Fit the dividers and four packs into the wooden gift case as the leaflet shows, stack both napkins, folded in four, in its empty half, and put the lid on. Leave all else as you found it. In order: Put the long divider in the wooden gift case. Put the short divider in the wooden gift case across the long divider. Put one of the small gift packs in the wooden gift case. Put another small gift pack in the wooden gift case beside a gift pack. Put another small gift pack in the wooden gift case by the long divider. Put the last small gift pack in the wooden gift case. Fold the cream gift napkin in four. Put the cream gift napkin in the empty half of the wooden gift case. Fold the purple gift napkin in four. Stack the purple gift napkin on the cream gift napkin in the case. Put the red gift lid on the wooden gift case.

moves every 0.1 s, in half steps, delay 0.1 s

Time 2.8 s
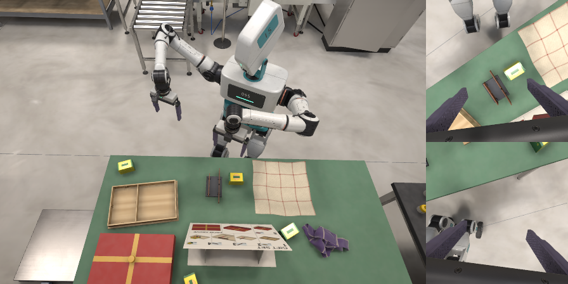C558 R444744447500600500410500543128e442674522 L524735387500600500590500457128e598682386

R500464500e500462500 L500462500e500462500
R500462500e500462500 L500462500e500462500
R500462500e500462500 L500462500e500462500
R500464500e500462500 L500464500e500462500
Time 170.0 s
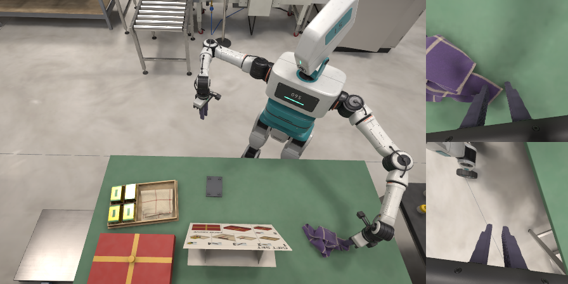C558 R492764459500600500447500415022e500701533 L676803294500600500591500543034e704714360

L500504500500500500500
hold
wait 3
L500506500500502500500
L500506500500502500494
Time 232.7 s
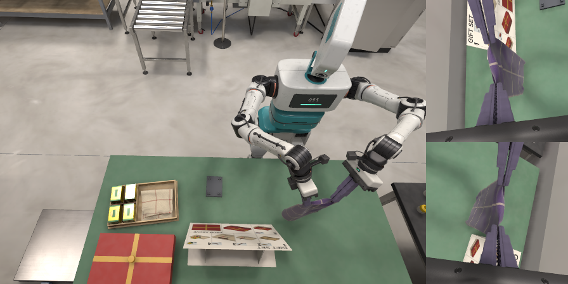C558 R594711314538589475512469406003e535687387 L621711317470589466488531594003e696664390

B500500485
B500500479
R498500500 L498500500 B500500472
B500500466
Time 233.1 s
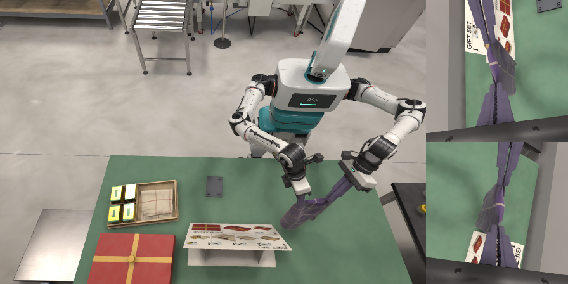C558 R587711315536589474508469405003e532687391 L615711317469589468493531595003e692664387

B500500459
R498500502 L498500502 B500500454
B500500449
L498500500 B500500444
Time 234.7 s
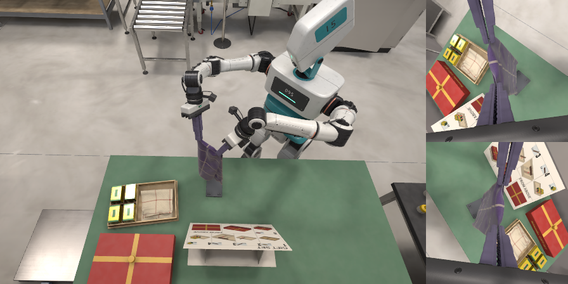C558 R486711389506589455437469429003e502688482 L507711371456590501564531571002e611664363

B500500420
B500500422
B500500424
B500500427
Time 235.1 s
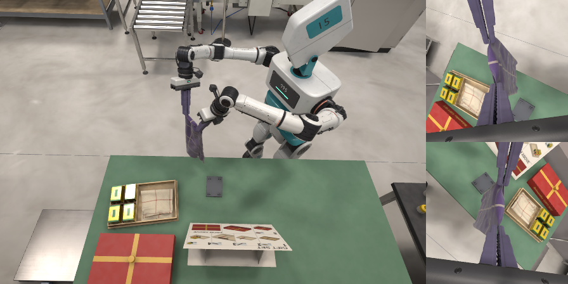C558 R471711425495589455421469447003e509688511 L486711403457590511579531553002e585664370

B500500430
B500500434
R500500498 B500500438
B500500443
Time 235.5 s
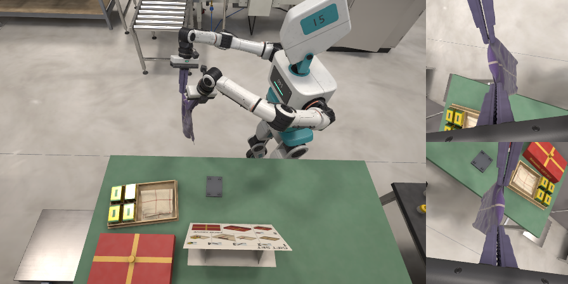C558 R465711460485589457411469465003e521688535 L475711434461590520589531534002e564664381

L500500498 B500500449
B500500454
B500500459
R500500498 L500500498 B500500465
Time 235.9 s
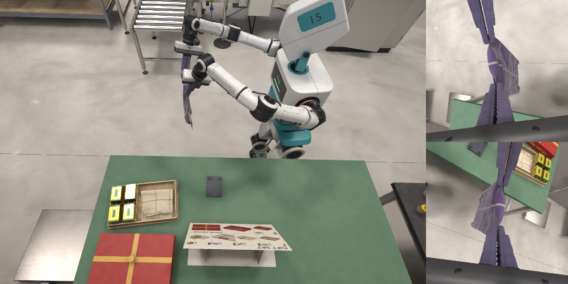C558 R465711486479589460407469480003e532688551 L471711459464590527593531520002e550664391

B500500472
B500500479
R500500498 L500500498500498500500 B500500485
R500500498 B500500491
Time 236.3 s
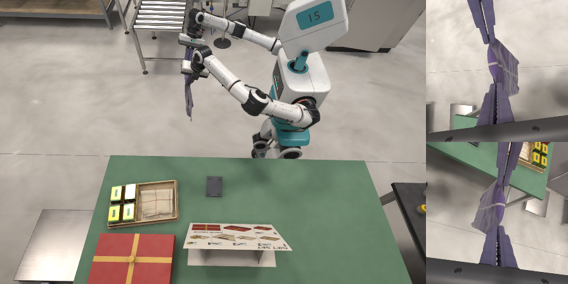C558 R467711500475589462406469489003e540688559 L471711472467590530594531511002e543664398

R500500498 L500498498 B501500497
B505500500
L500500498 B511500500
B518500500
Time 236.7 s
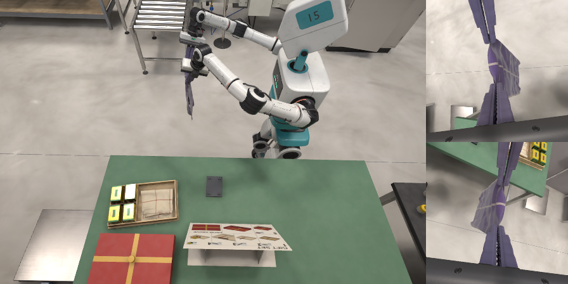C558 R467711502475589463405469490003e541688560 L470711474467590530594531511002e542664399

B525500500
R498502500500498498500 B531500499
B537500499
R498500500500500500500 B542500500
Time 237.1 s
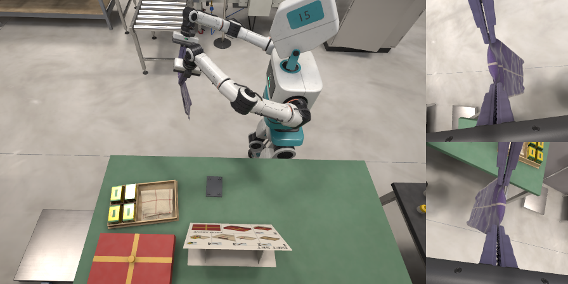C558 R456711502475589463405469490003e530687560 L460711475467589530594531510002e531664399

B547500500
B552500499
B557500499
B560500499
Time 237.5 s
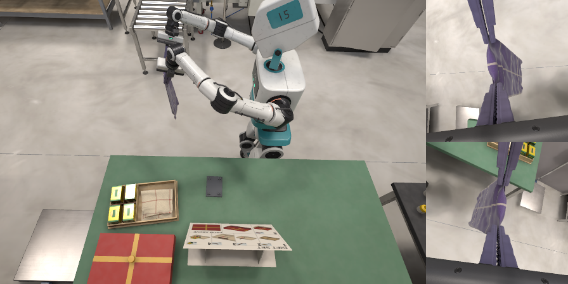C558 R436711503475589463405469490003e510687560 L439711475467590530594531510002e511664400

B563500499
B566500499
B569500500
B570500500
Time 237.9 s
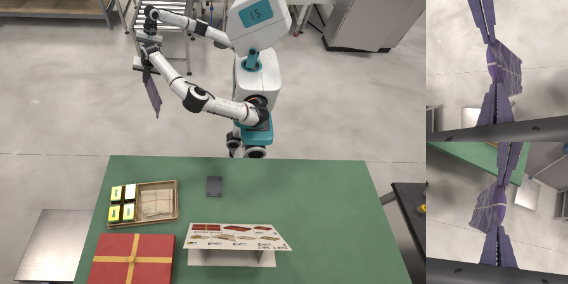C558 R408711504475589463405469490003e482687561 L411711476467590530594531510002e482664401

B571500499
B571500499
B571500499
B570500499
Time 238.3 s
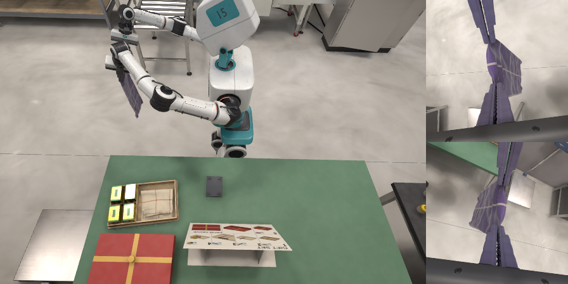C558 R376711505475589463405469490003e450687562 L379711477467590530594531510002e451664402

B569500499
B566500499
B564500500
B560500500
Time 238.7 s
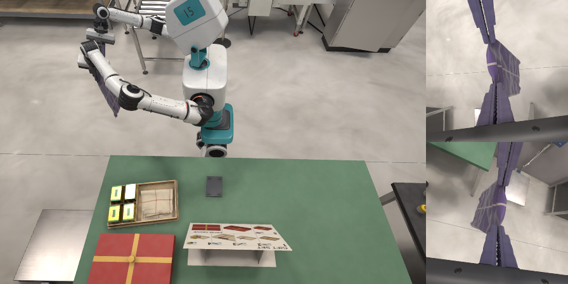C558 R345711506475589463405469490003e420687563 L348711478467590530595531510002e420664403

B556500499
B552500499
B548500499
B543500500
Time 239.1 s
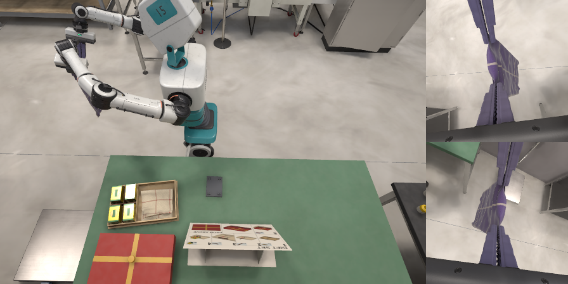C558 R320711507475589463405469491003e395687564 L323711479468590530595531509002e394664404

B537500500
B530500500
B524500499
B518500500
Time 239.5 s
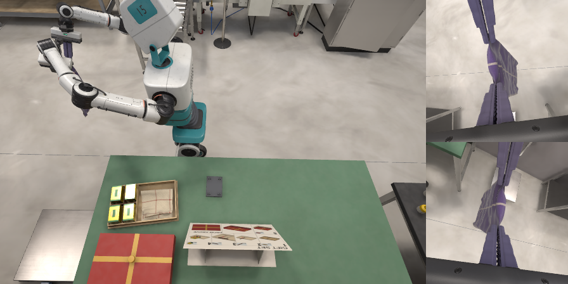C558 R303711508475589463405470491003e378687564 L306711480468590530595531509002e377664404

B512500500
B506500500
B501500502
B499500508
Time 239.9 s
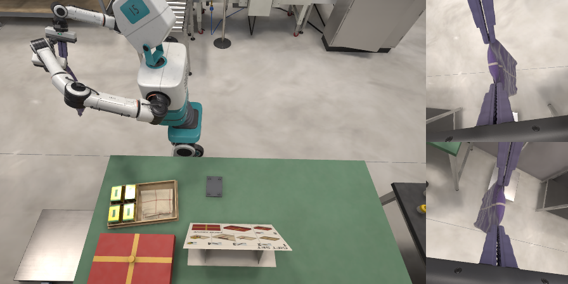C558 R297711508475589463405470491003e372687564 L300711480468590530595531509002e371664404

B500500515
B501500522
R498502498 B500500529
L500500498 B500500535
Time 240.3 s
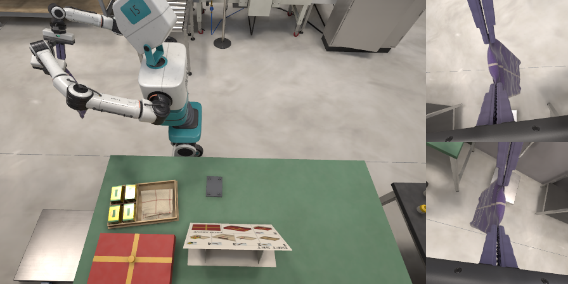C558 R296711501476589462406469487003e369687561 L301711474466590529594531513002e375664401

R502498498 B500500541
B500500546
B500500552
R500500498 B500500557
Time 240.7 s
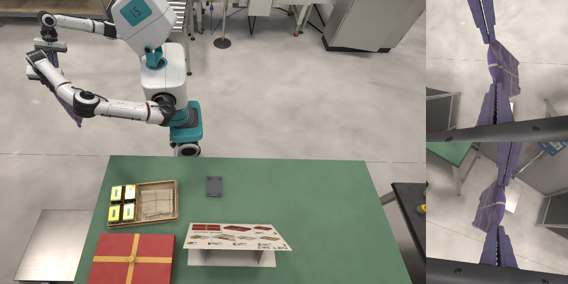C558 R294711481481589459408469475003e359687549 L302711455463590525592531525002e384664391

L500500498 B500500562
B500500566
B500500570
L502500500 B500500574
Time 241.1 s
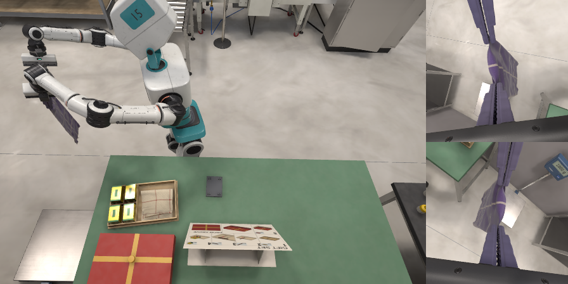C558 R296711451489589457414470458003e346687530 L308711426459590517585531542002e401664380

B500500577
B500500579
B500500580
B500499581
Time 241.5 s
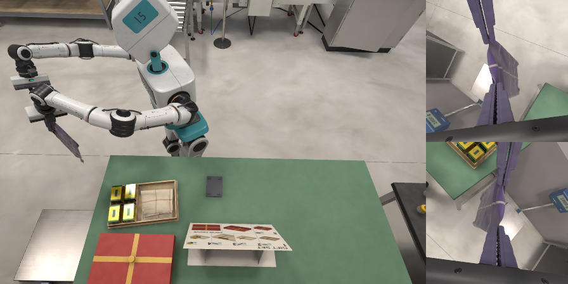C558 R306711414500589455427470439003e336687503 L324711393456589507573531560002e425664370

B500499582
B500500583
R502500498 B500501583
L502500498 B500500582
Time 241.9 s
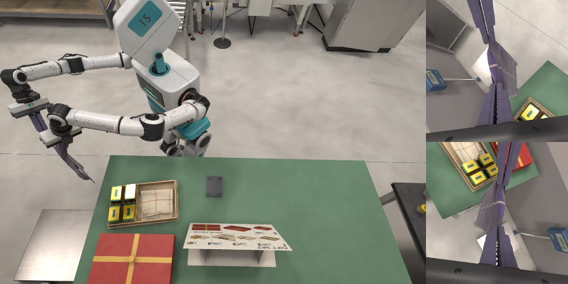C558 R325711379511589457444470423003e332687473 L348711363456590496556531577002e452664366

B500500580
R498498502 B500500577
B500500575
R500500500498498500500 B500500572
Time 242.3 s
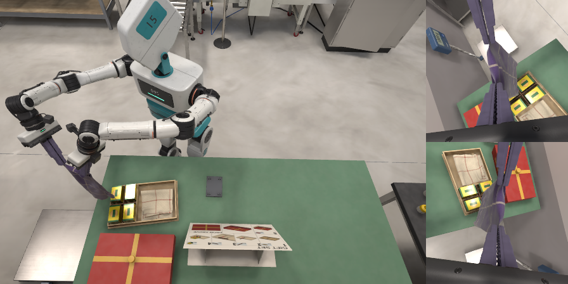C558 R353711350521590461465470411003e337687442 L379711341458589485535531588002e479664369

B500500568
B500500564
R498498502 B500500560
L498500500 B500500555
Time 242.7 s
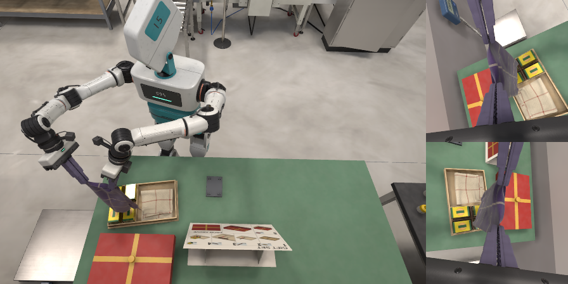C558 R382711332530589466485469406003e346688419 L409711328462589476515531594002e501664377

B500500550
B500500544
B500500538
B500500532
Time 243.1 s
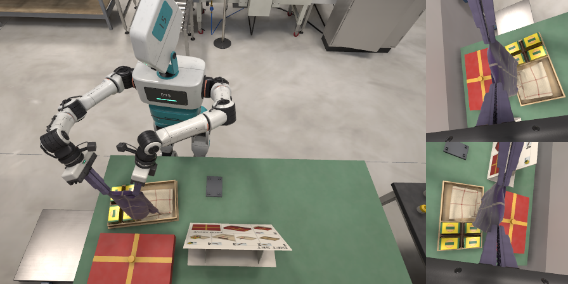C558 R405711322535589471500469405003e356687402 L433711323466590471500531595002e515664386

R498500500 L498500502 B500500525
B500500519
L498498500 B500500512
R498500502500502500500 L498498500 B500500505
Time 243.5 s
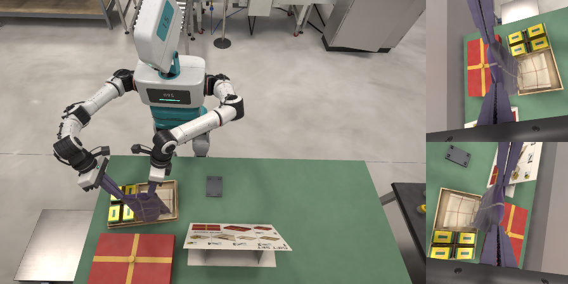C558 R418711319537589474508469405003e362687395 L445711322469590468493531595002e522664391

L498500500
hold
hold
hold
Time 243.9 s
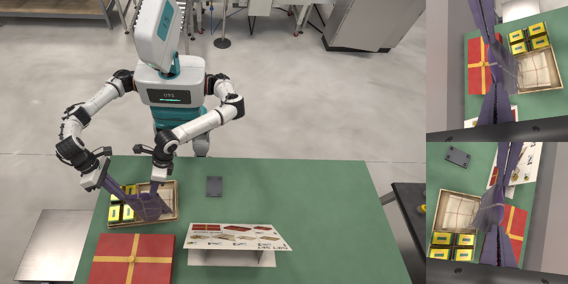C558 R419711319537589474508469405003e362688394 L446711322469590468492531595002e523664392

hold
hold
hold
hold
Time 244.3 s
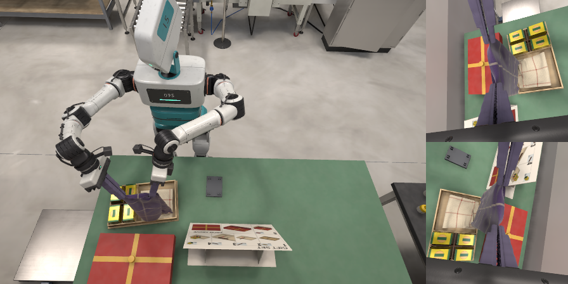C558 R419711319537589474508469405003e362688394 L446711322469590468492531595002e523664392

hold
hold
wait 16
R504508478492498500500 L504508480492500500500
R511518454482498498500 L509518456482498500500
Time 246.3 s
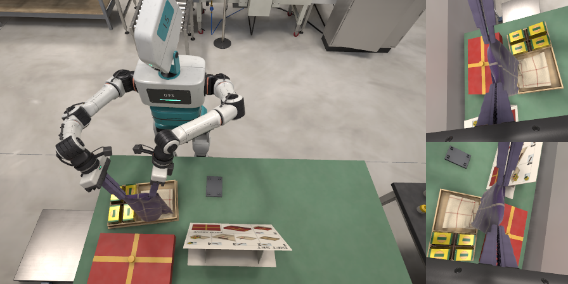C558 R419711319537589474508469405003e362688394 L446711322469590468492531595002e523664392

R515524440476496498500 L513524442476496500500
R513528438474496497500 L513528440476496500500
R511536456480498498500 L509536458482498500500
R506548476488498500500 L506546476490498498500
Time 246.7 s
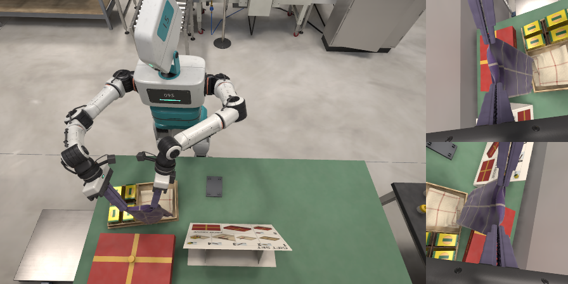C558 R421716307539584461510455411003e363692393 L448716310471584454490545589002e525667391

R502554490 L502552490
R498554502502500500500 L500554504500500500500
R495550526512500500500 L497550526512500502500
R495544550524500502500 L495544550524500504500
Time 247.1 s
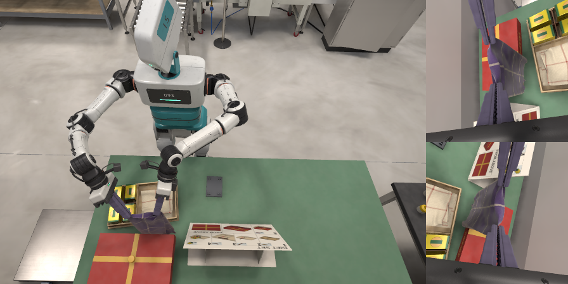C558 R422727304539582458510451414003e361700393 L449727308472582450490549586002e526671389

R493538570534500505500e494498502 L493538570532500505500
R490534578538500505500e494492500 L490532580538500505500
R488532582536500505500 L490532582538500503500
R490534584534498505500 L490536582534502503500
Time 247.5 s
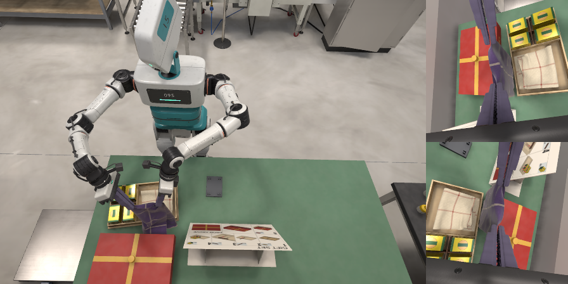C558 R420736318537590477511471405003e359701394 L448736322469590469488529595002e528674388

R490538582528498503500 L490538582526502503500e512508500
R490540580522500502500 L490540580520500502500e516504502
R490544582516500502500 L490542580514500502500e520506502
R490546580510500500500 L490546580510500500500e518506502
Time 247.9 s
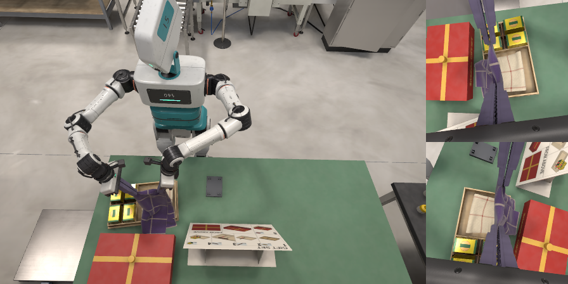C558 R418745336535594496512491401003e354705397 L445744339467594488488509599002e531676388

R490548578508500500500 L490550578510500500500e514506502
R490550574508498500500 L490552574508500502500
R493556570508498500500 L493556570506500502500
R493560566 L493560566
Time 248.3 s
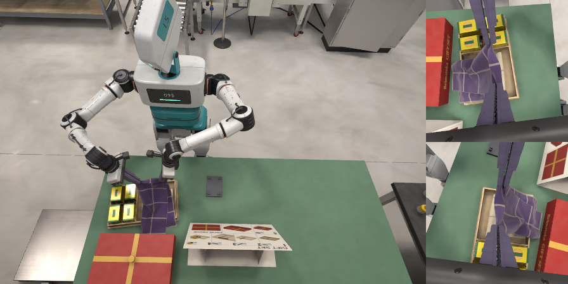C558 R416755353534594501512497401003e344712405 L443755357466594494488502599002e534677389

R493564562 L493564562
R493566560502500500500 L493566562
R493566560 L493564560502500500500
R493562558e471514541 L493560558
